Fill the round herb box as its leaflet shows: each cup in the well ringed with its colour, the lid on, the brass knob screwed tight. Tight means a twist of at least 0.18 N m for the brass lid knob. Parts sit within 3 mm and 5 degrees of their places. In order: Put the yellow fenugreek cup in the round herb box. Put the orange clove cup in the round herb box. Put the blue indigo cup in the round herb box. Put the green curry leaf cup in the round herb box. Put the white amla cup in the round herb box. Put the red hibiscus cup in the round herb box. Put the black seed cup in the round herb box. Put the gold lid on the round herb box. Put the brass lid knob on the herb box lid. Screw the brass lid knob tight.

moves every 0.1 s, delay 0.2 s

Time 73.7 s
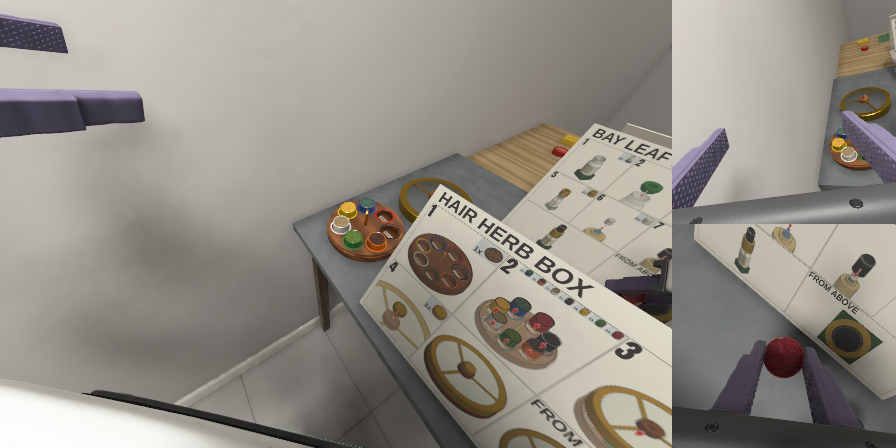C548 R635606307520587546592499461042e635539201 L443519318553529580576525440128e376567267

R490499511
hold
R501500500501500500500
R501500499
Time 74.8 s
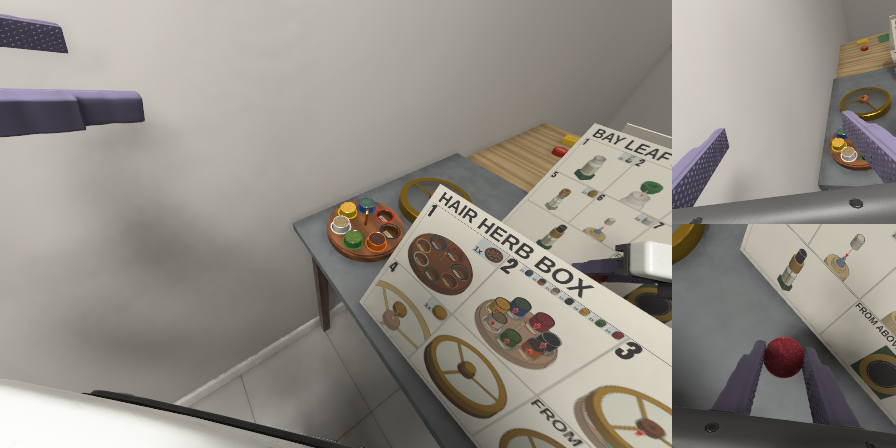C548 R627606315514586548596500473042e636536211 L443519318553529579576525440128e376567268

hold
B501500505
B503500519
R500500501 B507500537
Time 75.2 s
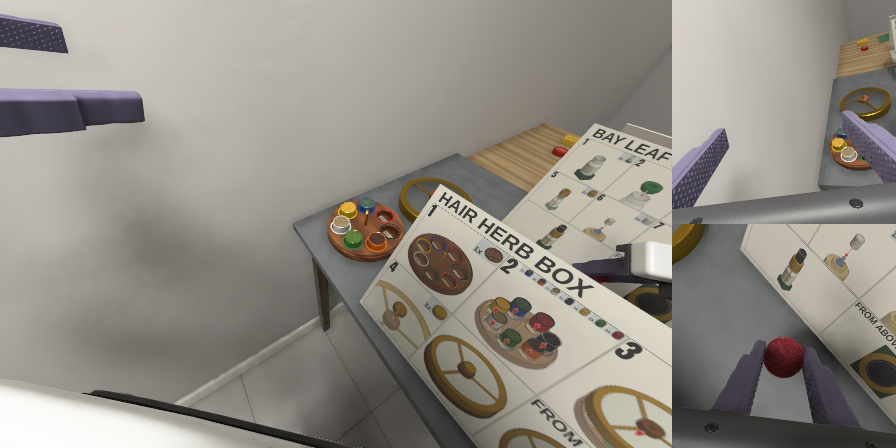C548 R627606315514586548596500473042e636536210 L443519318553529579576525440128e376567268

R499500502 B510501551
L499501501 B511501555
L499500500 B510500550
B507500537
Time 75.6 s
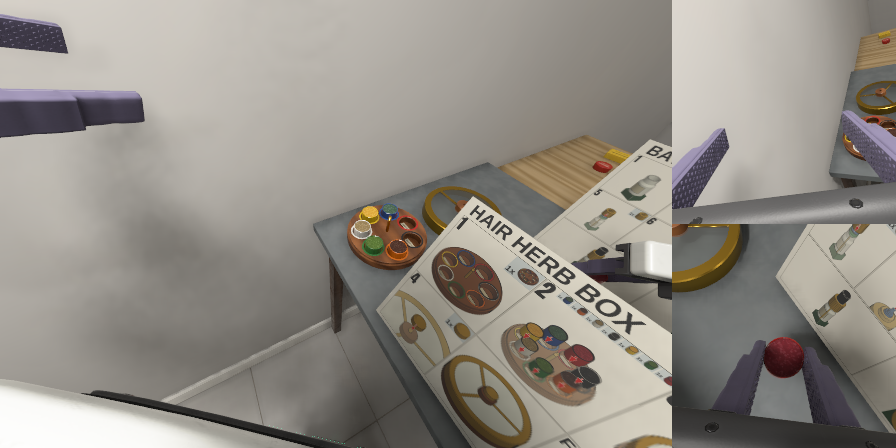C548 R627606315514587548596500473042e636536207 L443519318553529580576525440128e377567269

B503500518
hold
R501499498 L501500500
hold
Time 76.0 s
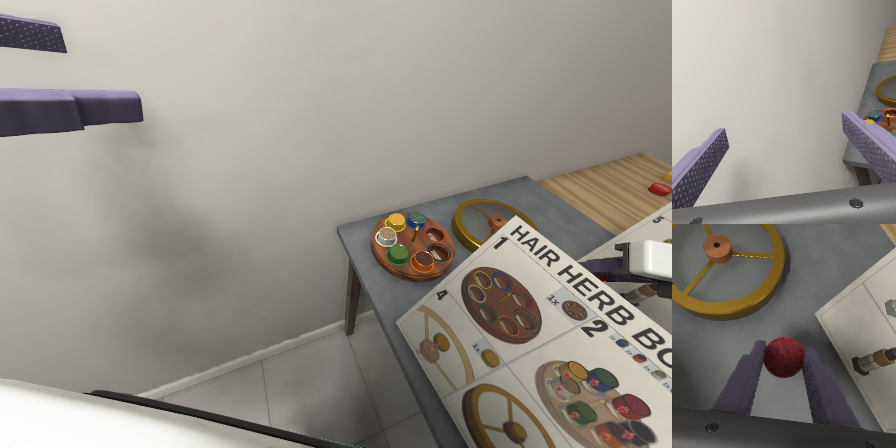C548 R627606315514587548596500472042e637536211 L443519318553529579576525440128e376567267

R500500500
hold
hold
hold
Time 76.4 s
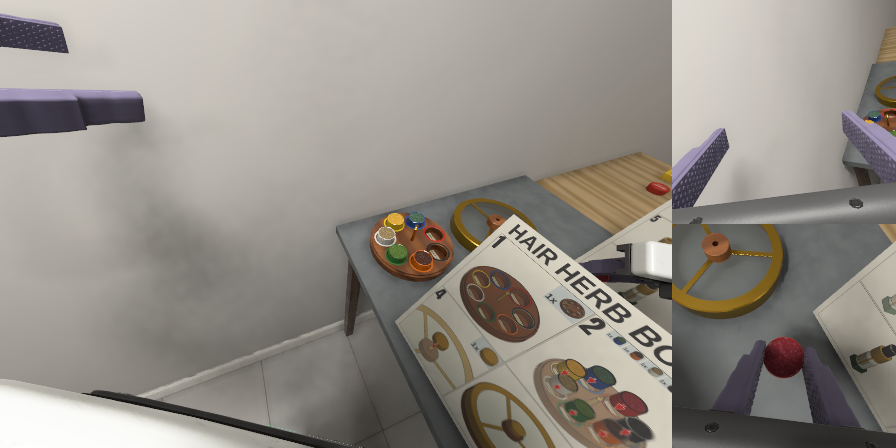C548 R627606315514586548596500473042e636536210 L443519318553529579576525440128e376567267

R491500506500495500500
R479500513500489500500
R466500522500482500500
R455501529500476500500
R450501533500473500500
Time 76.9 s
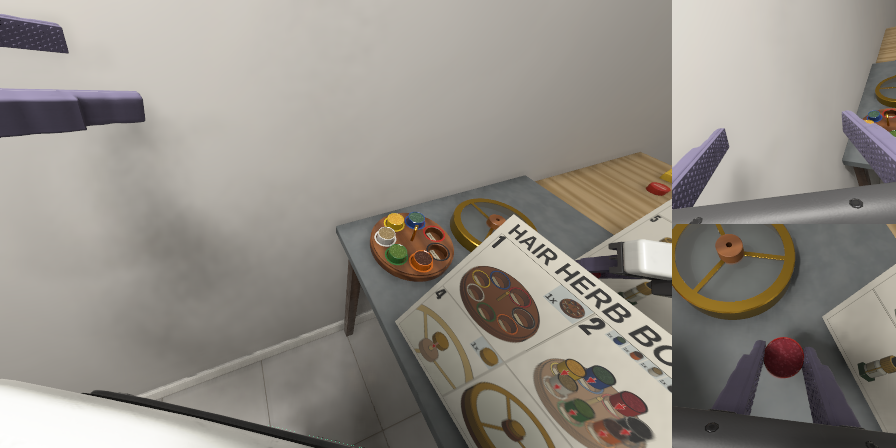C548 R621606319508587549599500484042e637535216 L443519318553529579576525440128e376567268

R448500534501472500500e494489542
R448500534501471501500
R448499534500472501500
R448501533500472500500
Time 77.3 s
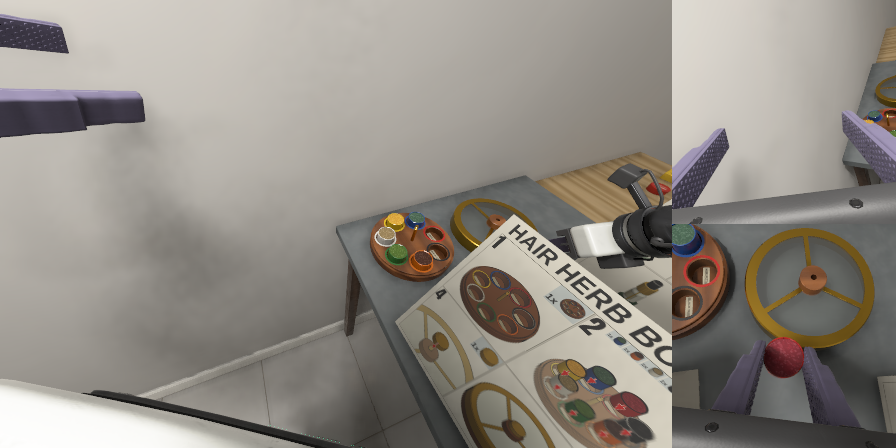C548 R599606333488587549597500525042e634530235 L443519318553529580576525440128e376567268

R448501533501472500500
R450502533501473500500
R455505530501475500500
R469511520501483500500
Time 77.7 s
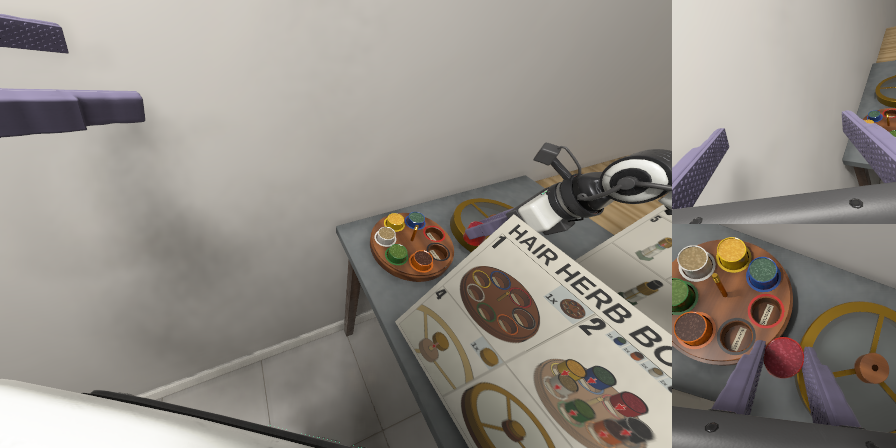C548 R576607348468587539578501563042e625532257 L443519318553529580576525440128e376567268

R485516509501491500500
R495511503
hold
hold
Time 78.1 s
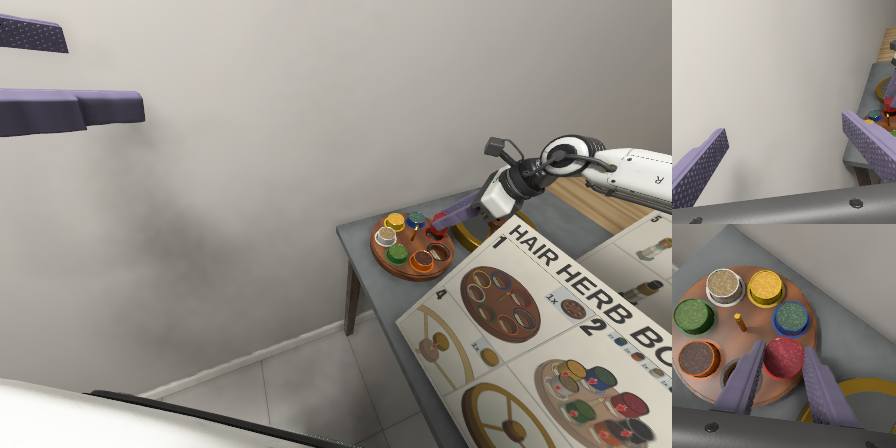C548 R565611355461587531563500578042e618536266 L443519318553529580576525440128e376567267

hold
R501505499
R501510499
R501513500
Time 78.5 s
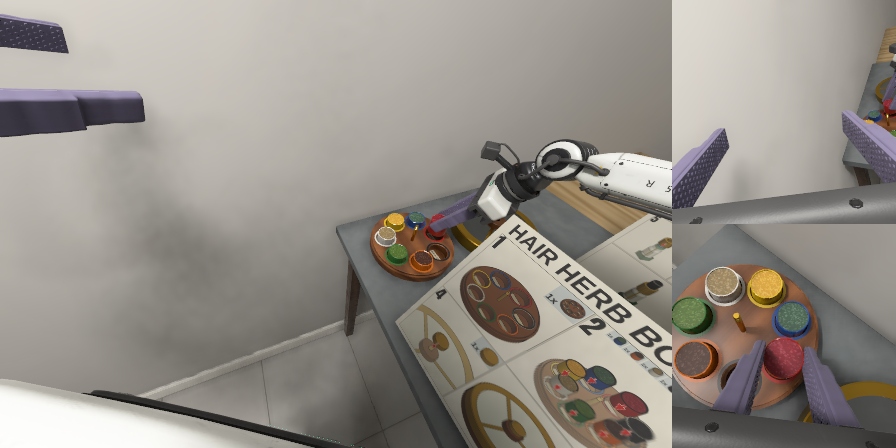C548 R564612355461586532562500578042e618537266 L443519318553529579576525440128e376567268

R500514500
R500513500
R501512499499500500514e497502504
R501507499499500500512
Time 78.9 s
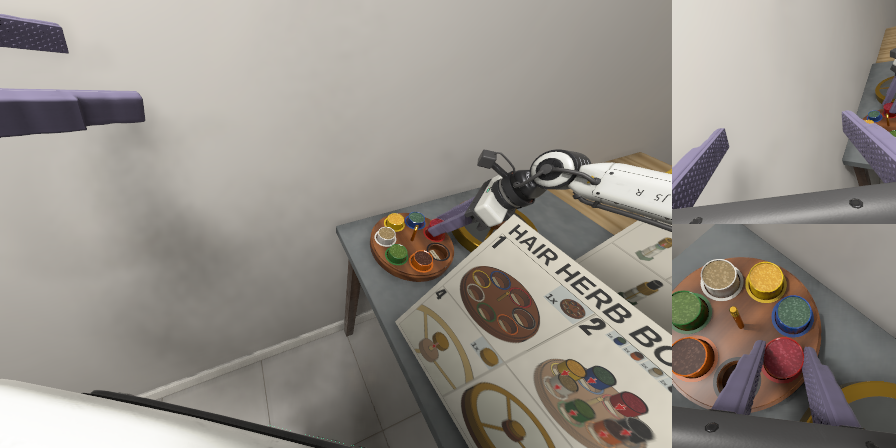C548 R564618355460586532562500578042e618540266 L443519318553529579576525440128e376567267

hold
hold
R500498500
R501489500
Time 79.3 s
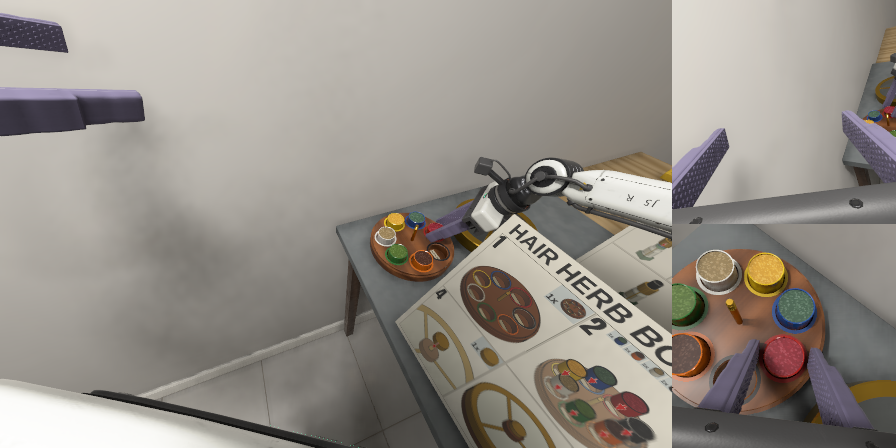C548 R565620355460586531562500578054e617540267 L443518318553529579576525440128e376567268

R504477499500501499514
R514467494499503498500
R527463488497505497500
R541472480496509496500
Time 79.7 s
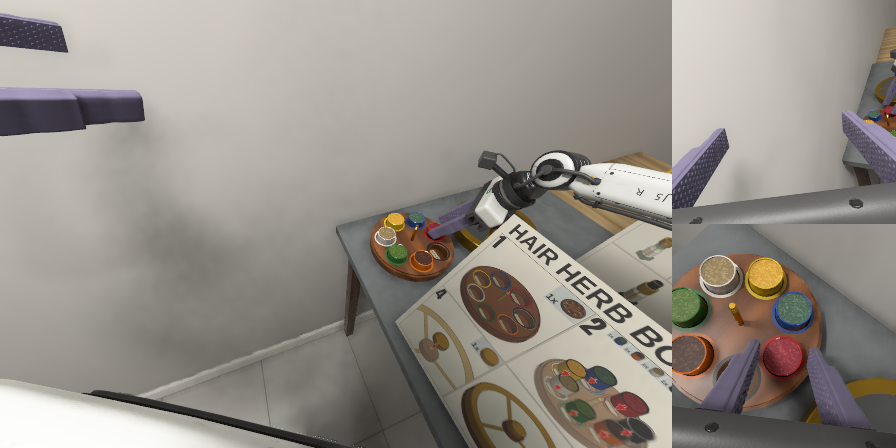C548 R565615355461587531563500578054e618537266 L443518318553529579576525440128e376567267

R548485472494513495500
R546494464493519494500
R540496458492525494500
R534498454492528496500e515490463
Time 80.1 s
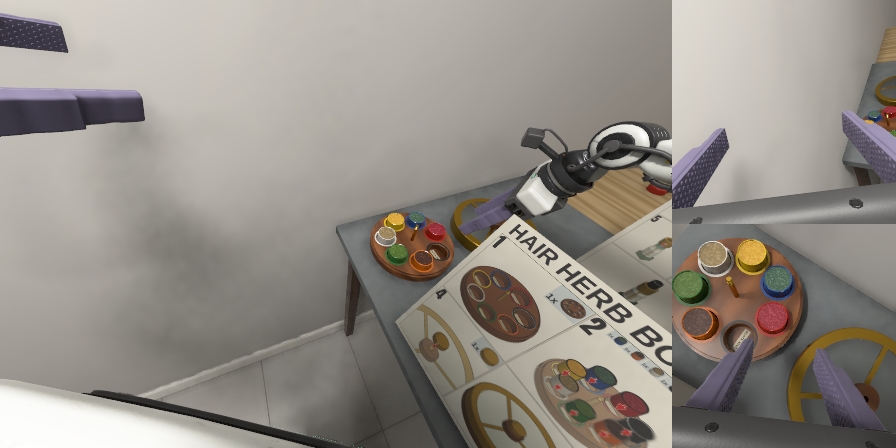C548 R582604346471590531573500569068e625530255 L443518318553529579576525440128e376567268

R531499453493528497500
R531500451494529498500
R533501449494529499500
R534501449495528499500
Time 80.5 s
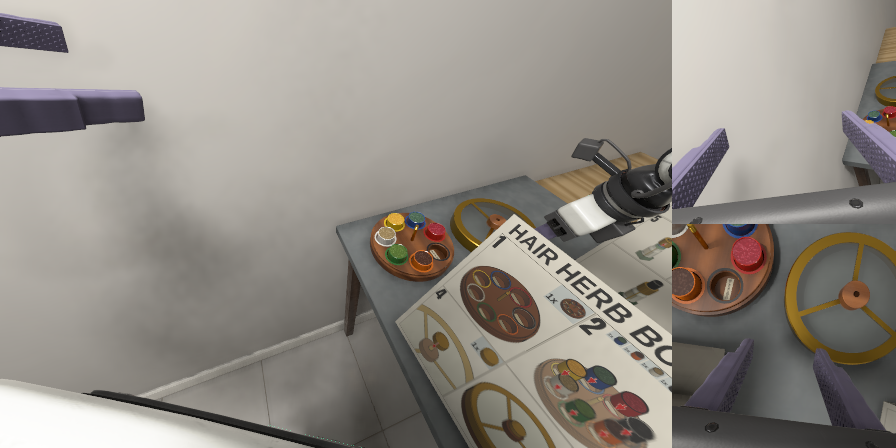C548 R599602325491595529595500530068e634527233 L443518318553529579576525440128e376567268

R535502449495528499500
R535502449495527500500
R536501448496527501500
R536501448496526501500
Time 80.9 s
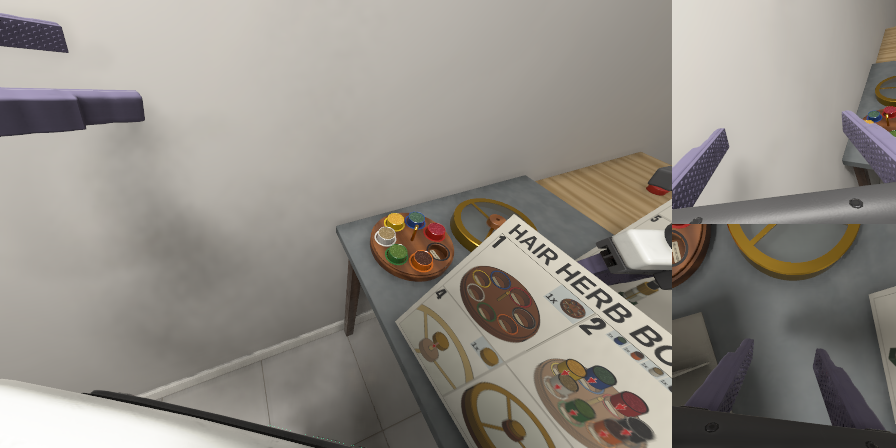C548 R614603302503597524599500487068e637534212 L443518318553529579576525440128e376567268

R536502448496526501500
R536503449496526501500e487524459
R535503448496526502500
R534503448496526503500
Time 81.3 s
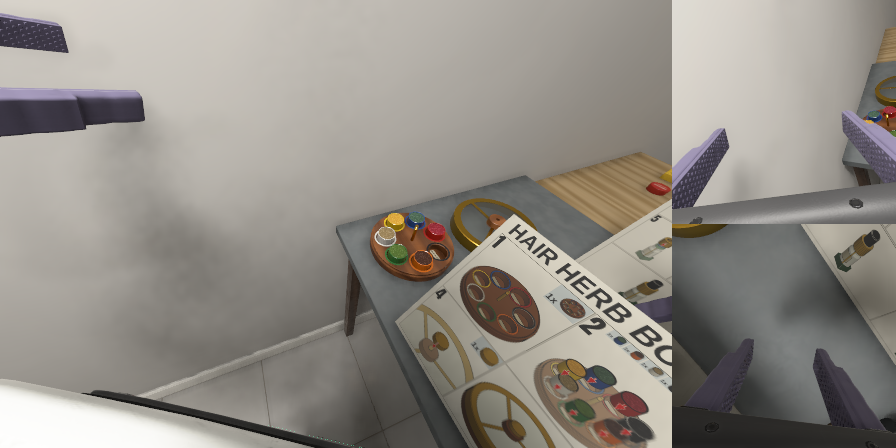C548 R628603283509598519589501454068e634541196 L443518318553529579576525440128e376567268

R534504446495526503500
R533504446496526503500
R532506446496525503500e482513474
R530510449497524503500e483513479
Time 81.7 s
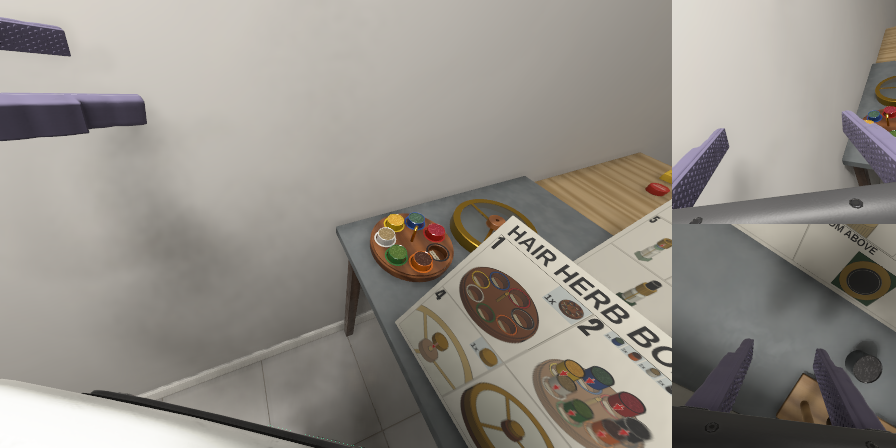C548 R643605260510599510565501424068e626551180 L443519318553529579576525440128e376568268

R526516456498521503500e485509483
R517520472498514501500e490504489
R508521488498506500500e495502494
R503513497
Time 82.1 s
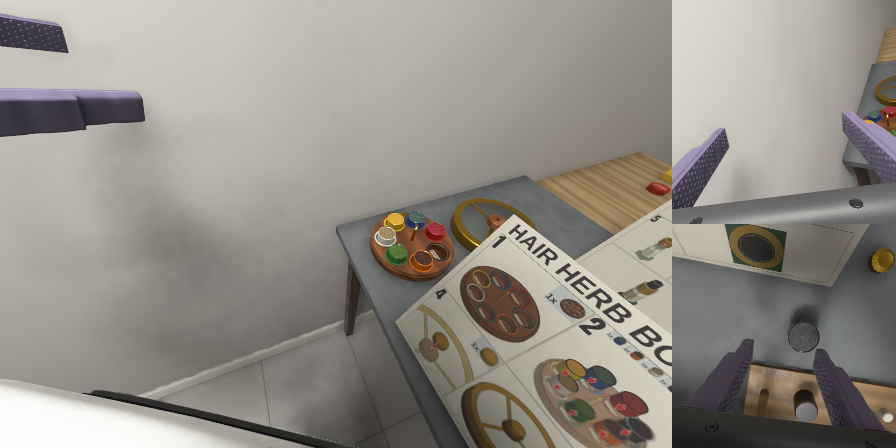C548 R655609239507600503534501406068e619556170 L443518318553529579576525440128e376567268

hold
R500500500
hold
R500502500
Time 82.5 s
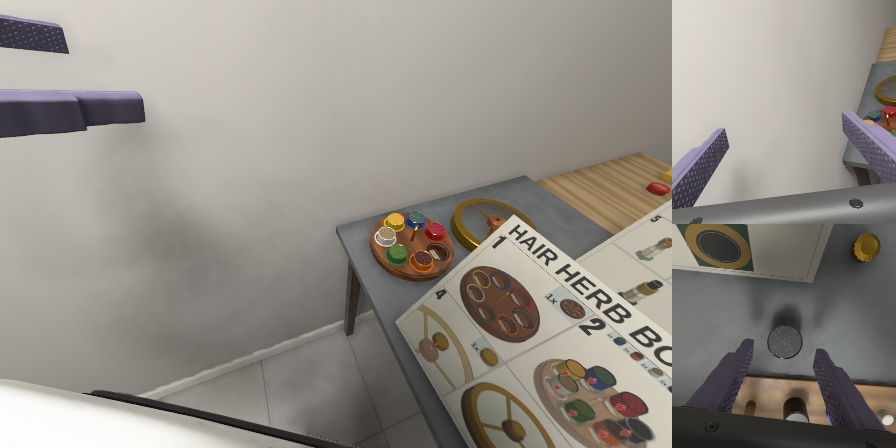C548 R657615235507600501529499404068e618556169 L443519318553529579576525440128e376567268

R503509501501500500500
R506517501
R506521502
R506518502500501500460e502502503
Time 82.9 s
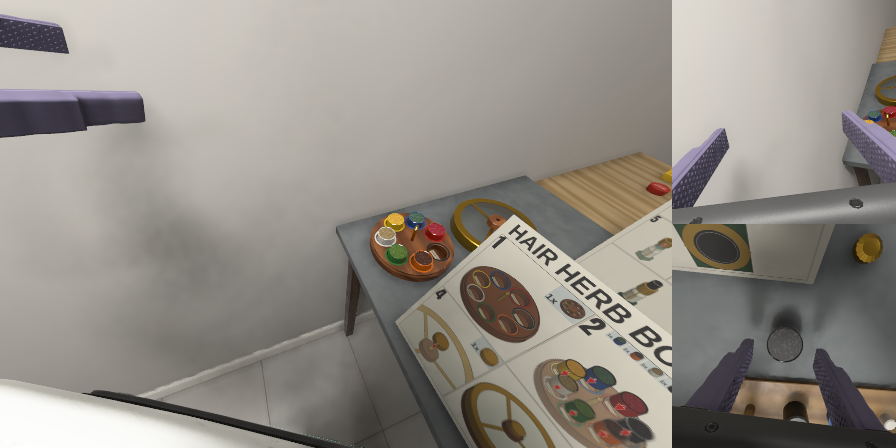C548 R658617236507600502529500404068e618556169 L443519318553529579576525440128e376567268

R504510501500501500460e500505502
R501503501500500500460e499503500
R500501500500499500460e499500499
R500500500500500499460
